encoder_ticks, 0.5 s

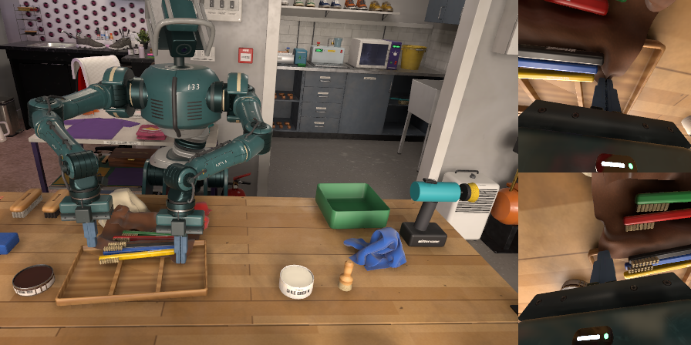R joints 90 22 -101 65 92 -77 35, 591 -141 34, 7 1 -100, -14 99 0, 0. L joints 81 13 -87 55 74 -77 44, 630 90 20, 21 0 -98, 0 100 0, 1. Torso joints 396. Base. Camera 1351 229 604, -90 5 -43, 3 100 6
3074,2300,904,2789,3094,1169,2449,0,2975,2193,1055,2679,2892,1170,2546,1,396,0,0,2048

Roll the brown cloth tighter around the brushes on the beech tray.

3097,2310,925,2797,3108,1130,2339,15,2972,2192,1053,2674,2893,1171,2543,0,396,0,0,2048
